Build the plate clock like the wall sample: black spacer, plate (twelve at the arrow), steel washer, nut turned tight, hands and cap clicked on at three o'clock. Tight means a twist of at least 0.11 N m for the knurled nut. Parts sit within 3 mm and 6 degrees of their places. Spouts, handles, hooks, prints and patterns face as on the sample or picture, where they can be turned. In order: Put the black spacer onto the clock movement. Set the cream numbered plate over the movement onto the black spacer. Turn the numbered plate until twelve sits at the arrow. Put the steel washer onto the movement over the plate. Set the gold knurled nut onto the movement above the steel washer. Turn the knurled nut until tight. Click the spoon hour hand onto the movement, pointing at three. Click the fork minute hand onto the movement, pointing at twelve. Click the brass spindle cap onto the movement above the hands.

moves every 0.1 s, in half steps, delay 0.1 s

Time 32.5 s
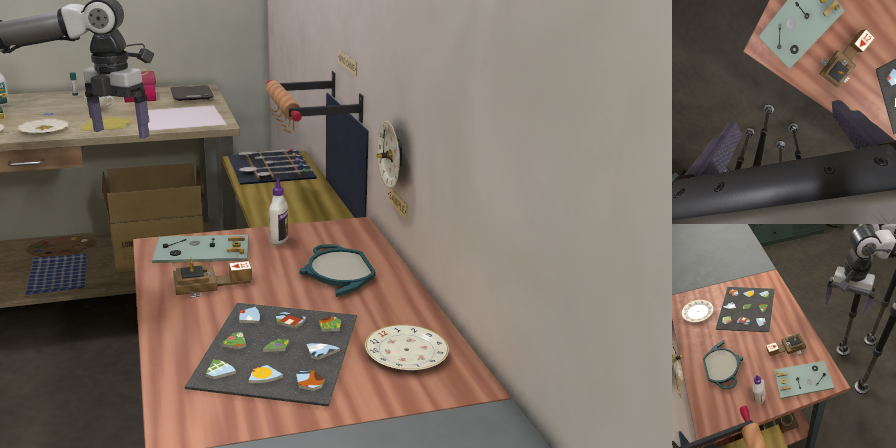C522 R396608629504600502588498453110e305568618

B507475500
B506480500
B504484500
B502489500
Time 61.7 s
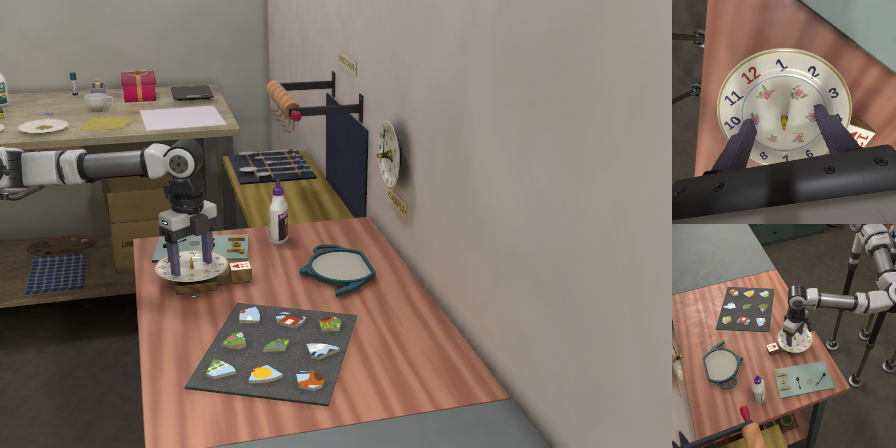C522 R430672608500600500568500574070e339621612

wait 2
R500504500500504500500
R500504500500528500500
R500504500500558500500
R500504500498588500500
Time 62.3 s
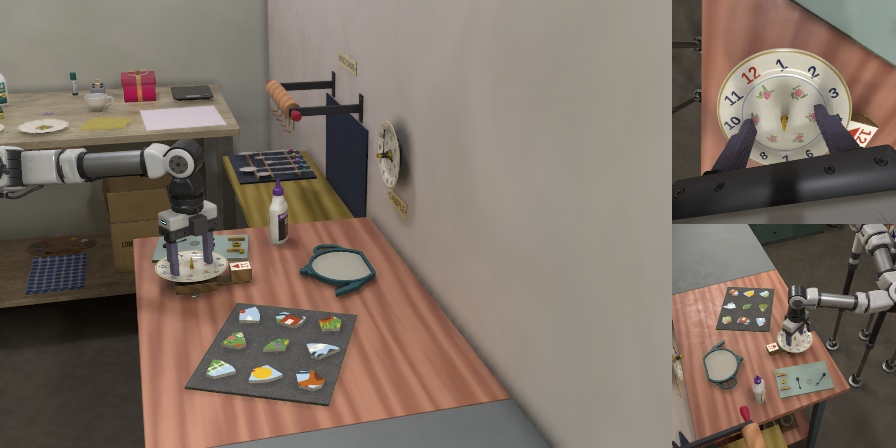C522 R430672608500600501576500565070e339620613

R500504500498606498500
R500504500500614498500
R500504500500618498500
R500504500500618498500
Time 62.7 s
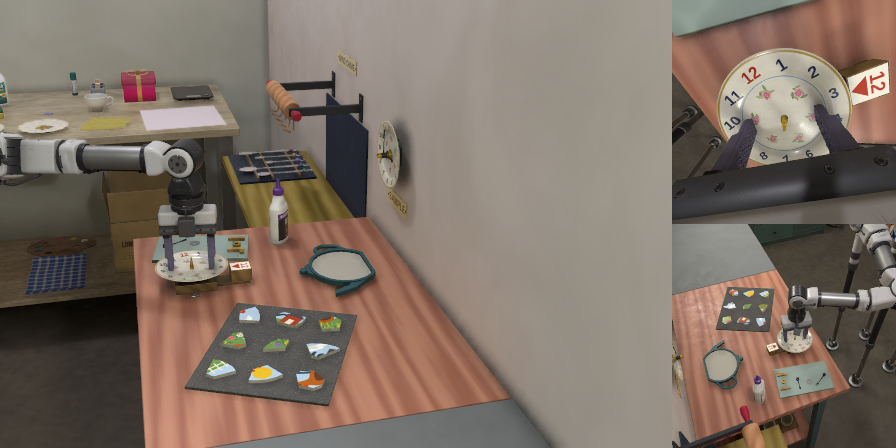C522 R429672608500600500600500499070e338614615

R500504500500618498500e501478506
R500504500500618498500
R500504500500618500500
R502504500500618498500
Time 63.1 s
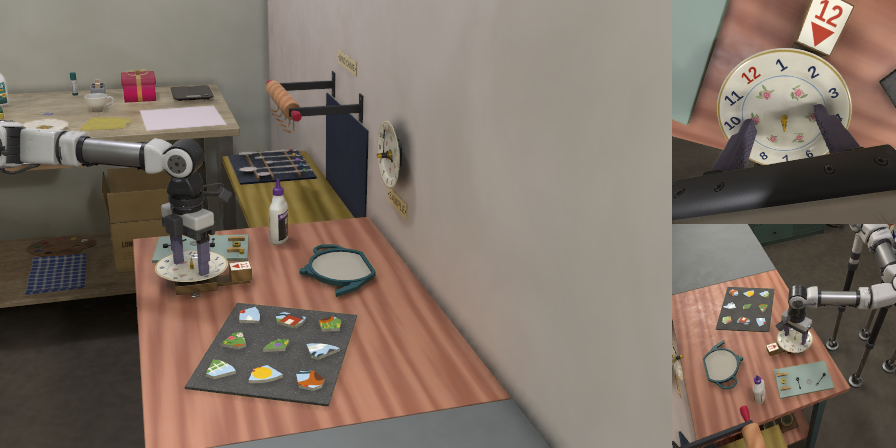C522 R429672608500600500560500420070e339606617

R502504500498614498500
R502504500498600498500
R502504498500580500500
R500504498500548500500
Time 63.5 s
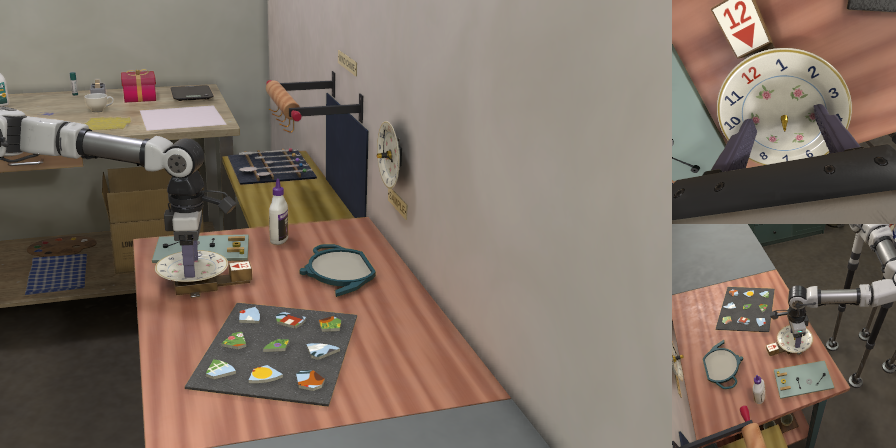C522 R429672609500600500501500400070e339602618

hold
hold
R502504498500502500500
hold
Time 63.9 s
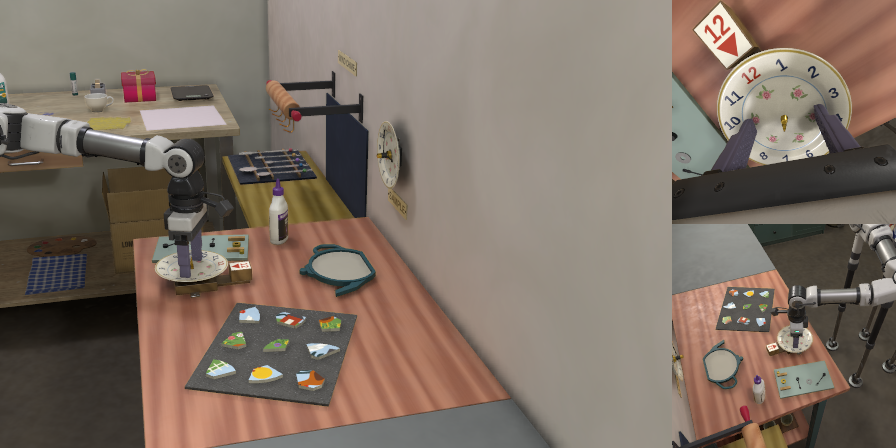C522 R429672609500600500487500401070e339601618

R502504498498498500500
R500504498498492500500
R500504498498492500500
hold
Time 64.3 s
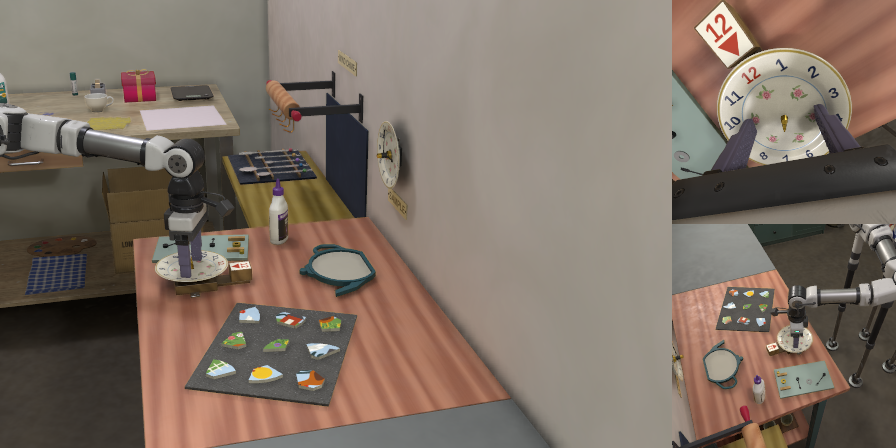C522 R429672609500600500490500400070e340601618

hold
R500490498
R500474498500500500465e500496500
R500446500
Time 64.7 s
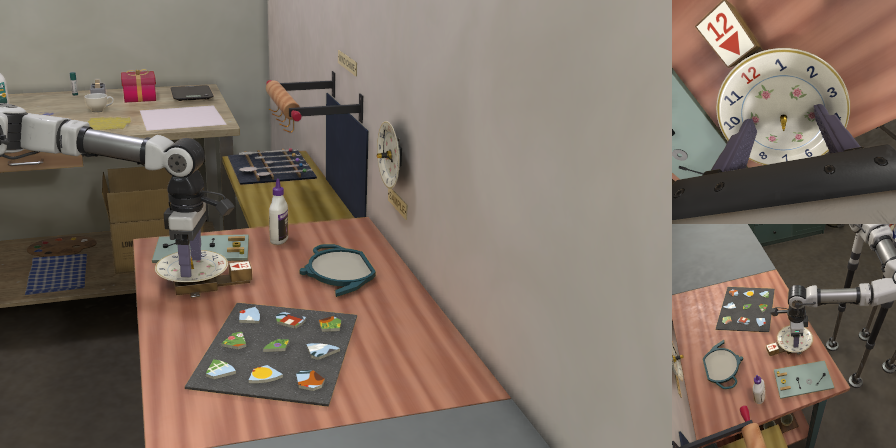C522 R429671609500600500491500400070e339601618

R500430504500498500500
R497438532500492498500
R492460562500486498500
R490488585500480496500
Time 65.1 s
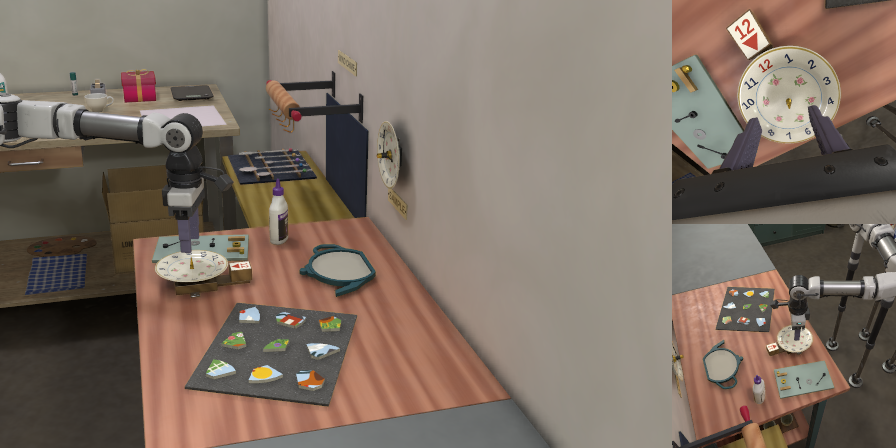C522 R429658614501600500496500400043e337595618

R489508597501476494500
R488520601501474494500
R488524601500474496500
R489528599500476496500
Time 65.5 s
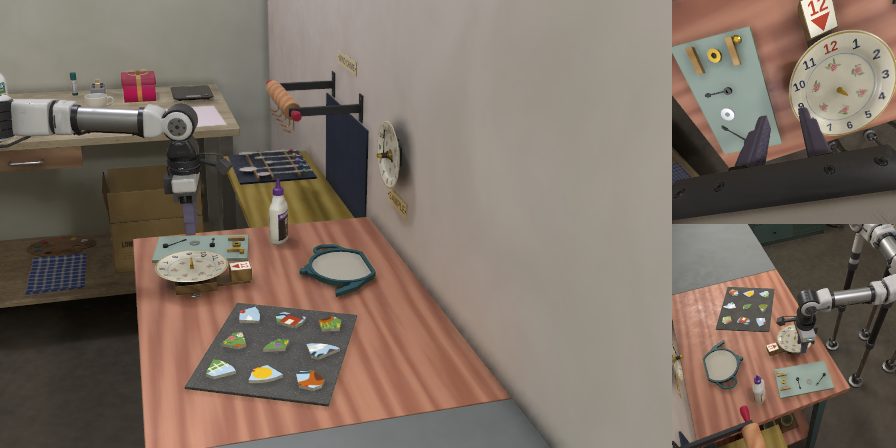C522 R426661634504600501513500401035e334596618

R489532597503476494500
R489536589503476494500e502530496
R493538576500478496500e508528497
R495536550500486496500
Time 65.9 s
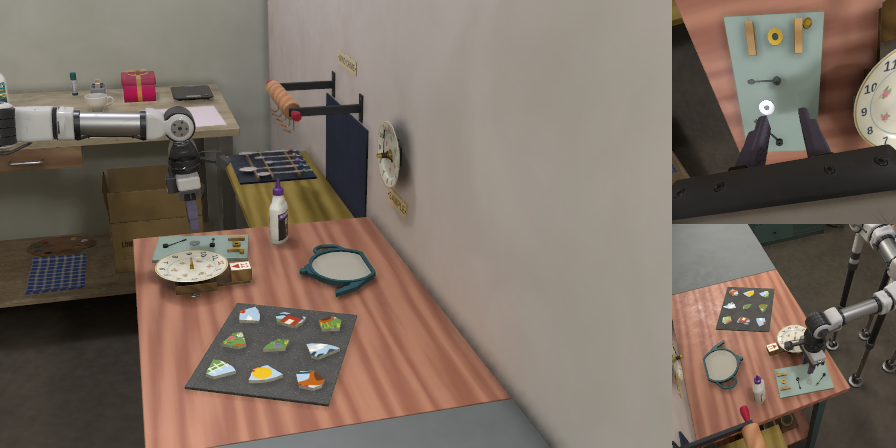C522 R424668652507600502529500404035e335601618

R497528528502492498500
R499518508502496498500
hold
hold
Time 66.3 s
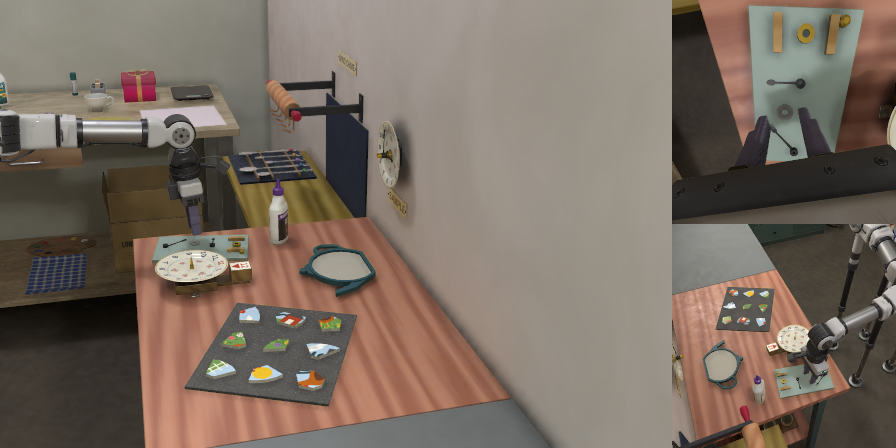C522 R424672656508600503533500406035e336603617

hold
R500510502
R500520502
R500530500
R500532500
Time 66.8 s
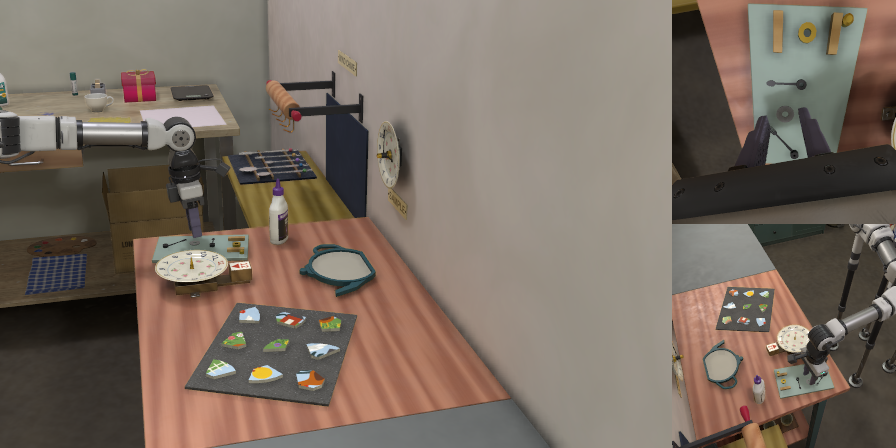C522 R424674656508600503533500406035e336604617

R500528500
R500520500
hold
hold
